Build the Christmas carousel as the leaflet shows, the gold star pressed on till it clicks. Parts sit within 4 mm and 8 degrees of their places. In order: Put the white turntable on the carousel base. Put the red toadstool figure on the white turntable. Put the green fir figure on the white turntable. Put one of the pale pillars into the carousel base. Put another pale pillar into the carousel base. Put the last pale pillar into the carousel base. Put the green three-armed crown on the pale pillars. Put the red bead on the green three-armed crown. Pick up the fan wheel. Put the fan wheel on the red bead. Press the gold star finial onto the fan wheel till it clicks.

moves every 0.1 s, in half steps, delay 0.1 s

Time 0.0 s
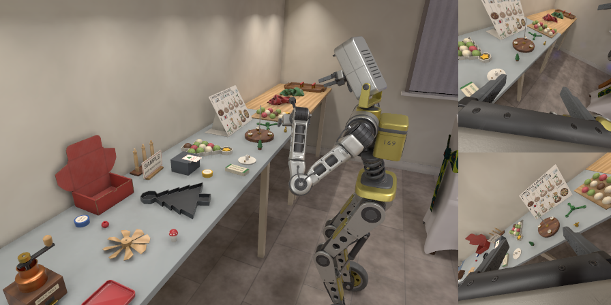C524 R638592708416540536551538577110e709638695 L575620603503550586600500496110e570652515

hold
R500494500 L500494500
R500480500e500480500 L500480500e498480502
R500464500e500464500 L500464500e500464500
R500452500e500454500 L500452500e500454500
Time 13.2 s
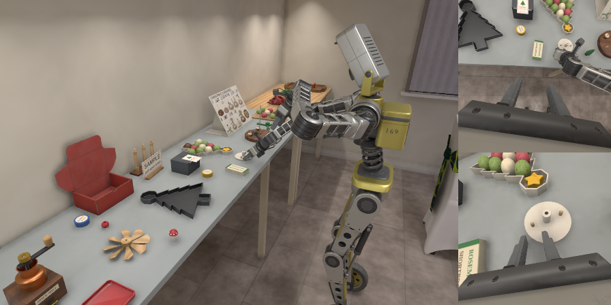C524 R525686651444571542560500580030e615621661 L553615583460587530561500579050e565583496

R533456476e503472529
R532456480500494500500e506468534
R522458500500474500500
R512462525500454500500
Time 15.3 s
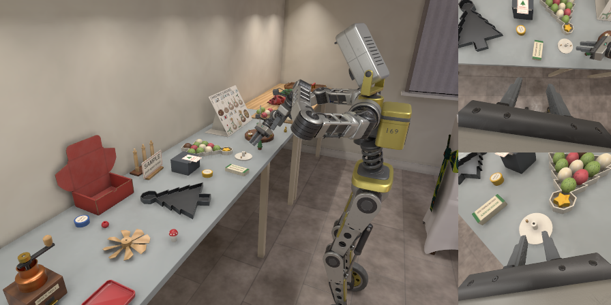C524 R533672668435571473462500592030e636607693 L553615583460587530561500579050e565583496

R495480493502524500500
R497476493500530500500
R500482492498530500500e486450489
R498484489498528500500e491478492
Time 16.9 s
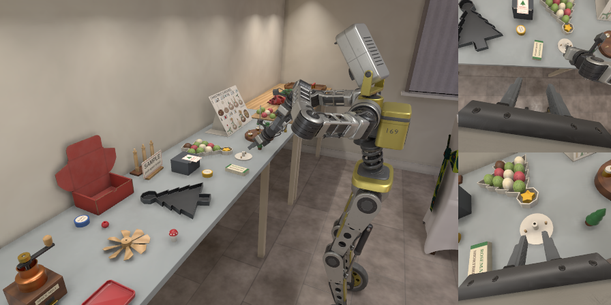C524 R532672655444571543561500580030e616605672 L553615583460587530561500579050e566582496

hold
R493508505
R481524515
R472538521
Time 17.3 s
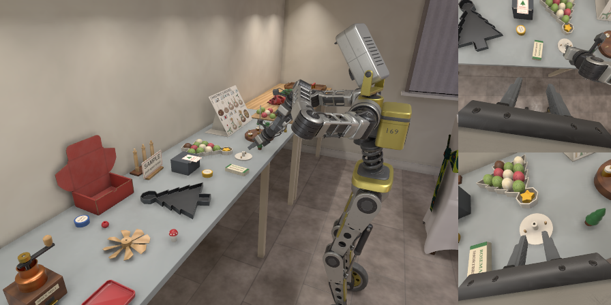C524 R531673656444571543561500579030e616607671 L553615583460587530561500579050e566582496

R467542524
R469540525
R472536521
R476530518
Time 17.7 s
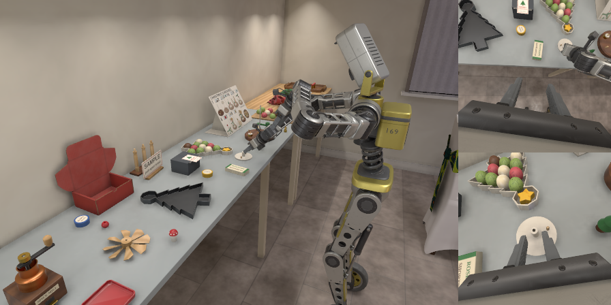C524 R524682662444571543561500579030e614614665 L553615583460587530561500579050e566582496

R479526514
R484520511
R491510506
hold
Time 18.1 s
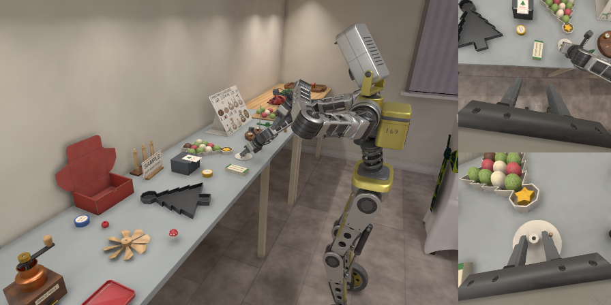C524 R520687664444571543561500579030e613617660 L553615583460587530561500579050e566582496

hold
R500498500500500500483
hold
hold
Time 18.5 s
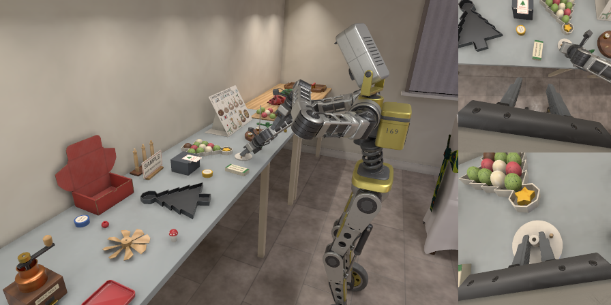C524 R520687664444571543561500580017e613617660 L553615583460587530561500579050e566582496

hold
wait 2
R500474500500500500490
R501446506
R510424531
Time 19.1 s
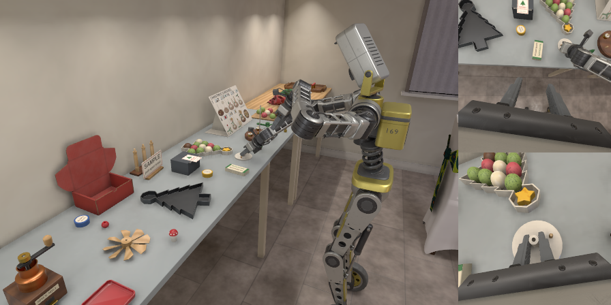C524 R520683665444571543561500580017e613614663 L553615583460587530561500579050e566582496

R522418557500502500500
R527418581
R530422589500502500500e539442571
R531424594
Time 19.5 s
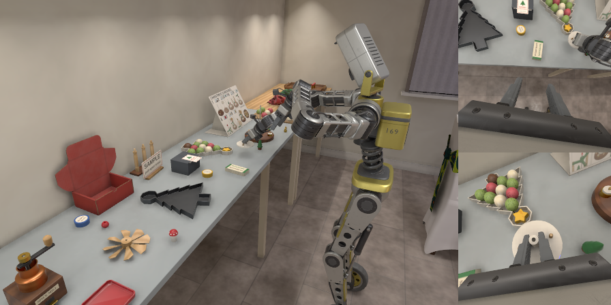C524 R524666678444571543561500579017e620602679 L553615583460587530561500579050e566582496

R531424594500504498500
R531424594
R531424594500502500500
R533424596500502500500
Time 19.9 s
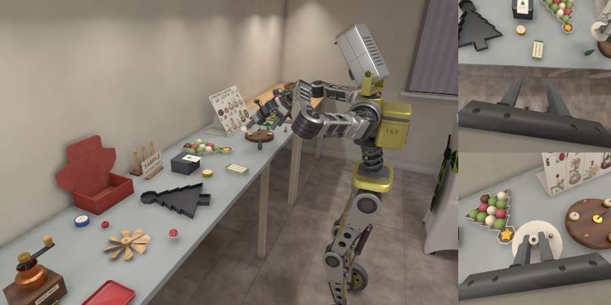C524 R531650698446571545563499578017e631593690 L553615583460587530561500579050e566582496

R533424594500504500500
R531424592
R529430585500502500500
R521444569
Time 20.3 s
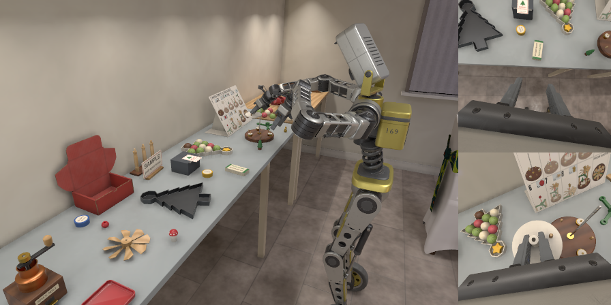C524 R538633717446571545564499577017e641587696 L553615583460587530561500579050e566582496

R517460550500502500500e515482507
R509478526
R502492509
hold
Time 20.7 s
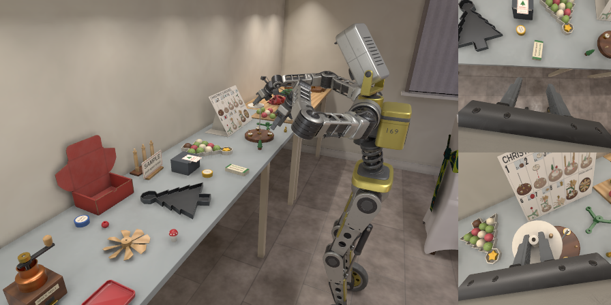C524 R542626726447571546565500576017e643585697 L553615583460587530561500579050e566582496

hold
R512502523
R524502547
R533504563
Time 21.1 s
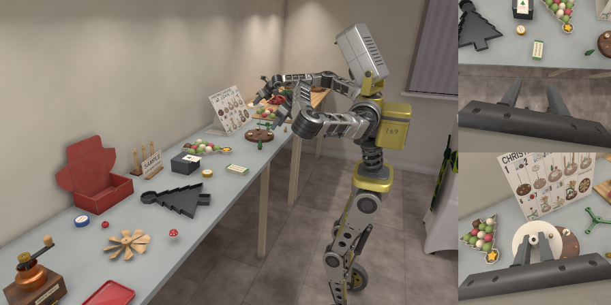C524 R543626730447571546565499576017e645585698 L553615583460587530561500579050e566582496

R531506563
R526508556
R520510543
R512514523500502500500
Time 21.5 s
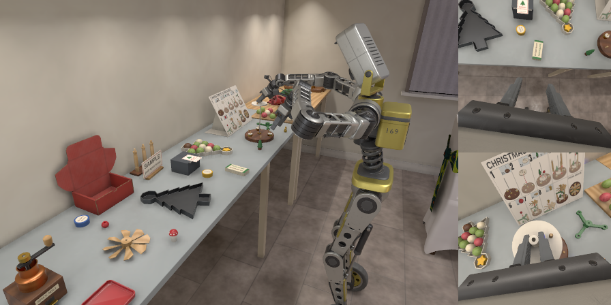C524 R549627741447571546565500576017e649587700 L553615583460587530561500579050e566582496

R505516507
R500516500
R500512500
R500508500
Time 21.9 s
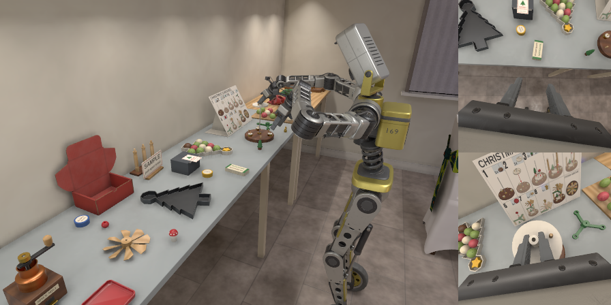C524 R550631744447571546565500576017e649589701 L553615583460587530561500579050e566582496

hold
hold
hold
R500526500
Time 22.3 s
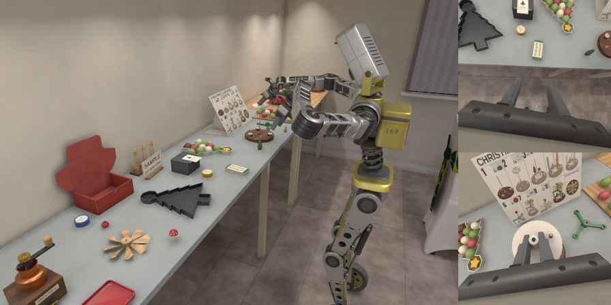C524 R550632744447571546565500576017e649589701 L553615583460587530561500579050e566582496

R500552500
R500570500
R500572500
R500574500
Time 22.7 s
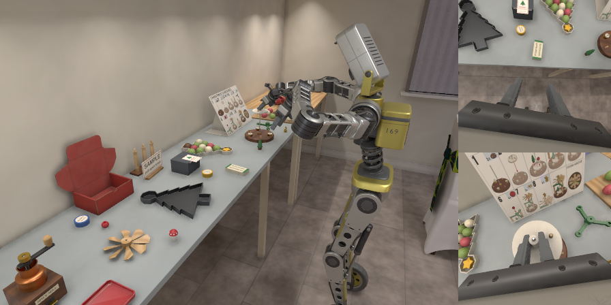C524 R550645744447571546566500576017e649595701 L553615583460587530561500579050e566582496

R500572500e493524495
R500572498
R500574498
R500574500
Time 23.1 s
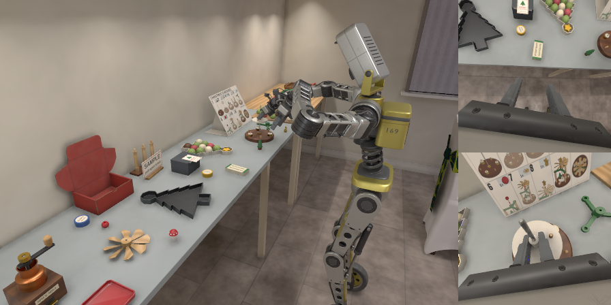C524 R550661744447571546566500575017e646601700 L553615583460587530561500579050e566582496

R500572500500498500500
R500566500
R500558500
R500542500
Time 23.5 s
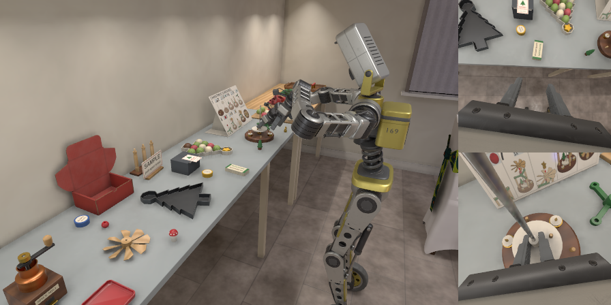C524 R550675744447571546565500576017e643609697 L553615583460587530561500579050e566582496

R500526500
R500512500
hold
hold
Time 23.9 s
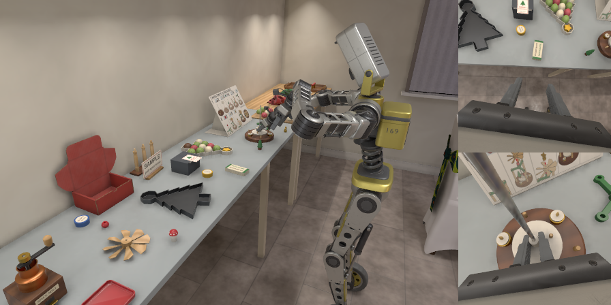C524 R550678744447571546565500576017e642611696 L553615583460587530561500579050e566582496

R500504498500500498512
hold
R500502500
hold
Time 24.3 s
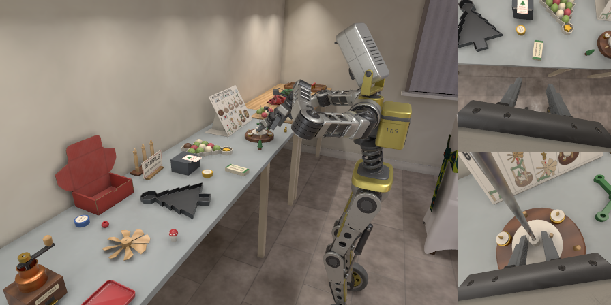C524 R550679744447571546565499576029e642611696 L553615583460587530561500579050e566582496

hold
hold
R512484490
R527466479
R540448463498500500500
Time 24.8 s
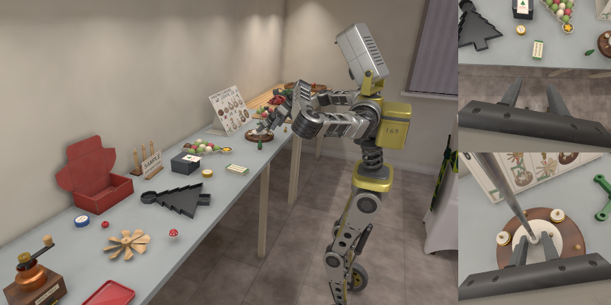C524 R552677742447571546565499576029e646608699 L553616583460587530561500579050e566582496

R545444446496496497508e565452535
R539456414492486488500e550452524
R532476384488476477515
R527486369485472473500
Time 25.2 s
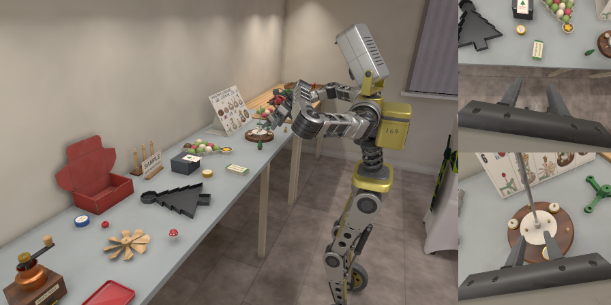C524 R560667727448576540560499580044e657599704 L553615583460587530561500579050e566582496

R526490364485470473507
R525490368485470473500
R524492374485472475503e481478494 Le502500500
R518492397488478479500
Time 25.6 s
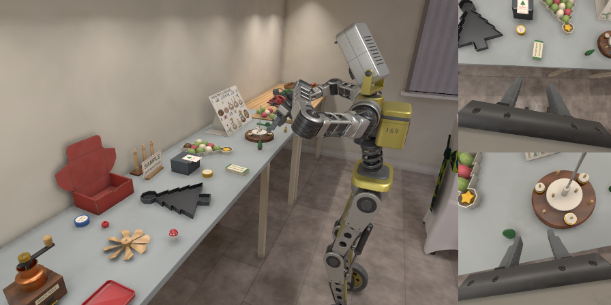C524 R566664700458588521541498591054e656595704 L553615583460587530561500579050e566582496

R515494423491482484500
R508496459494490491500
hold
R498500498 L500500500
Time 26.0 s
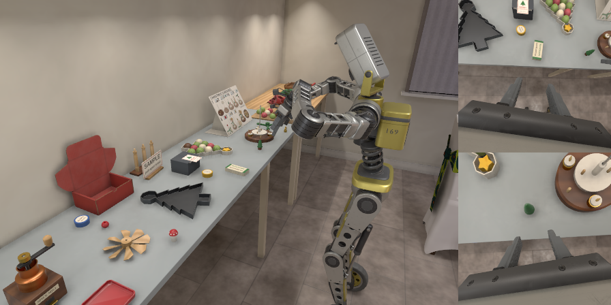C524 R569663686465593512532500595054e654593703 L553615583460587530561500579050e566582496

hold
R500500500
hold
B497500505
B489500518
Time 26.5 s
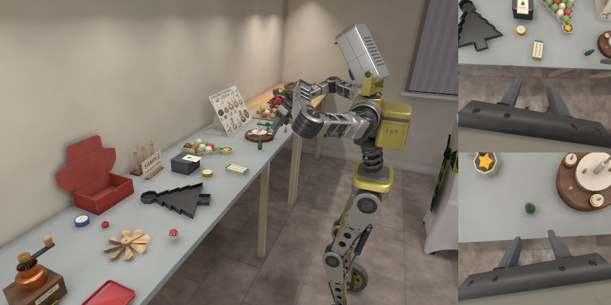C524 R568663686465593512531500595054e653593703 L553615583460587530561500579050e567582495

B479499536
R501496496 L503498494 B470499551
R501498496 B465498560
B464498560
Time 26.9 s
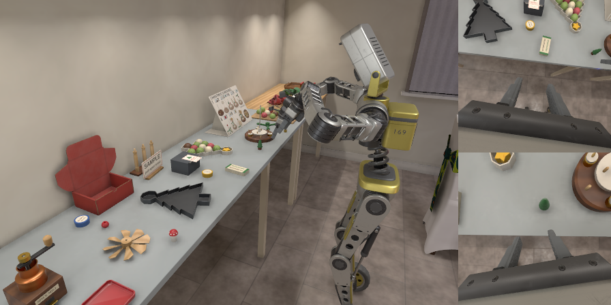C524 R565663670464593507520500598054e647593695 L562615565457587525551500586050e589582478

R500500500 B468498553
B477499540
B488500522
R497502504 B500500509
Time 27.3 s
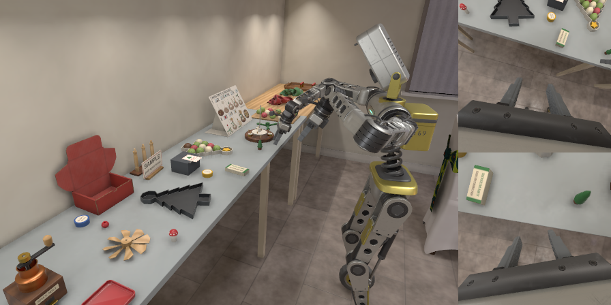C524 R565663650463593503506500600054e642593688 L577615546453586519538500592050e612582465

R499502504 L495502503 B511500510
L497502504 B521500520
R496502497 B530501533
L498502498 B539502544
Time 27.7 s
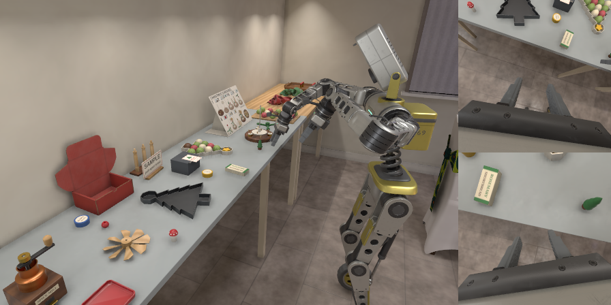C524 R556663646462593501501500600054e628593687 L573615543453586517534500594050e610582463

B548502553
B554503561
R498502500 B560504568
L499500496 B564504573
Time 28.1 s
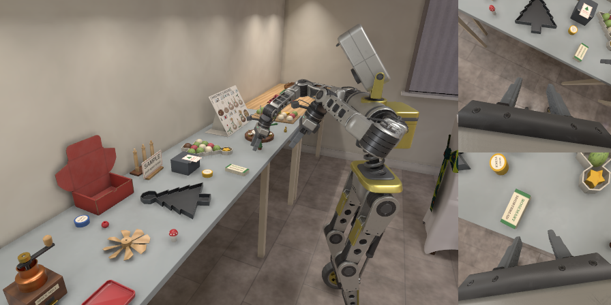C524 R524663626463593494485500599054e586593678 L558615527451587509518500598050e608582454

B567504576
B569505577
R500500498500498500500 B569505577
L500502498 B568505576
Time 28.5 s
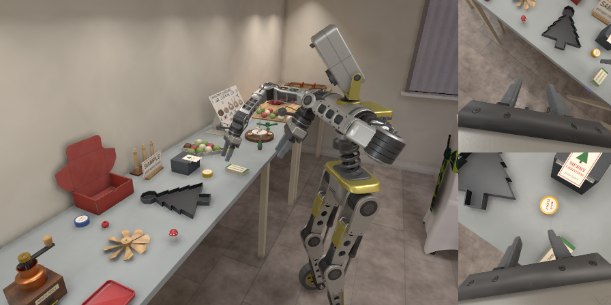C524 R486663591465593486463500593054e534593655 L542615502450586497495500600050e608582442

L502502500500498500500 B565505573
L502500500 B560504568
L500500500500500500500 B554503562
R502498502 B547503554
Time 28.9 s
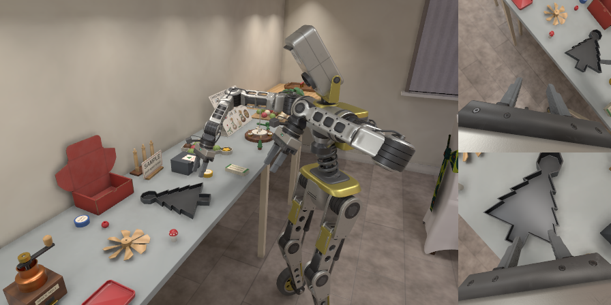C524 R459663550470593479443500582054e494593625 L532616476452587487474500596050e609582432

B540502544
B531501534
L502498502 B521500524
R501498504 B511500513
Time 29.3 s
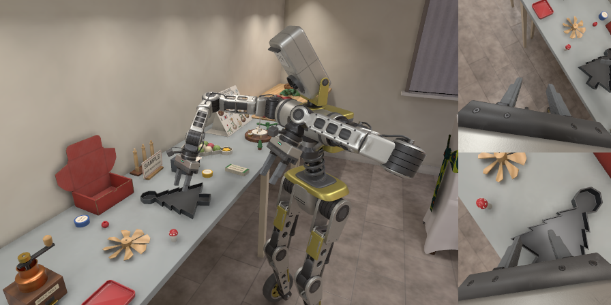C524 R448663525472593476434500575054e475593606 L529616460454587481462500593050e611582426

R501498504500502500500 L501498504
hold
hold
R500500500
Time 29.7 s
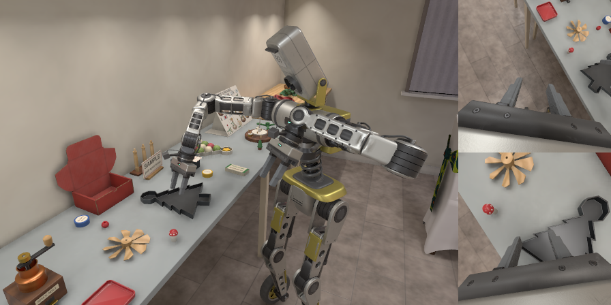C524 R447663523473593476433500574054e475593605 L529615459454587480461500592050e611582426

hold
hold
hold
R503502472500496500500
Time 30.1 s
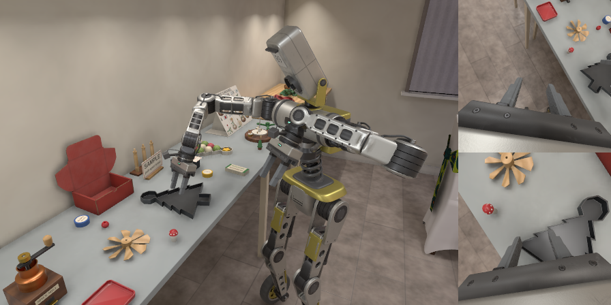C524 R447663523473593475433500574054e474593605 L529615459454587480461500592050e611582426

R509506443500492500500
R512508415500486500500
R513510399500484500500
R517510391500482502500
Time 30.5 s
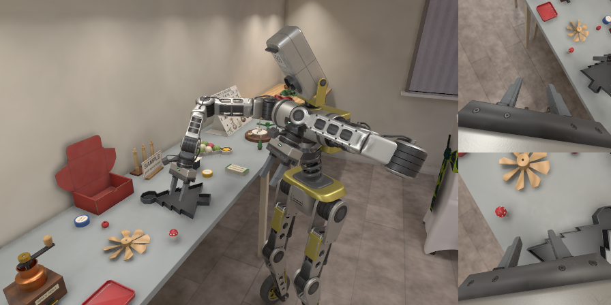C524 R449665506475593473427500568054e473595590 L529615458454587480461500592050e611582426

R516510395498484502500
R513508413498486500500
R508506436500490500500
R506502469
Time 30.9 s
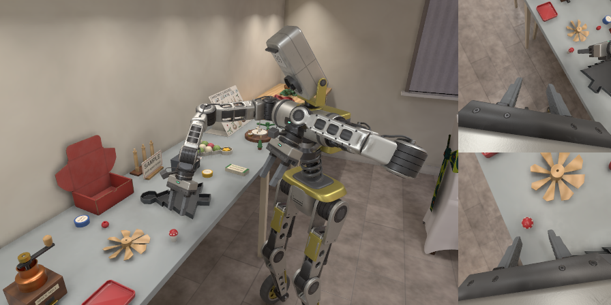C524 R451667488478593471420500560054e476599573 L529615458454587480461500592050e611582426

R502500490498498502500
hold
hold
R498522491
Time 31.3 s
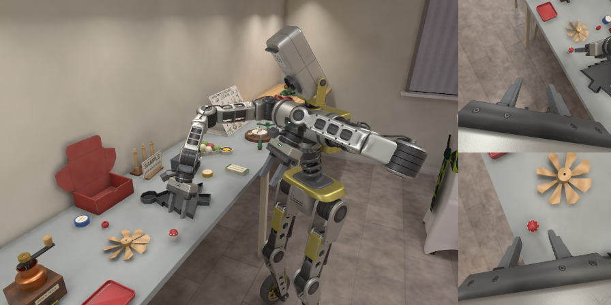C524 R452667486478593470420500560054e476599572 L529615459454587480461500592050e611582426

R493544482
R492556480
R492554480
R491550482
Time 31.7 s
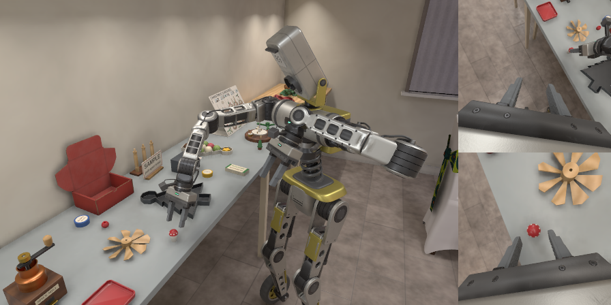C524 R450677482478593470420500560054e479606566 L529615458454587480461500592050e611582426

R491542484
R492536488
R494532491
R495520493
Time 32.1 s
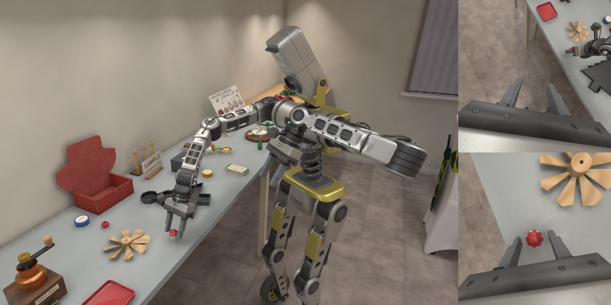C524 R449685480478593470420500560054e481610562 L529615458454587480461500592050e611582426

hold
hold
hold
R500500502500500500475
hold
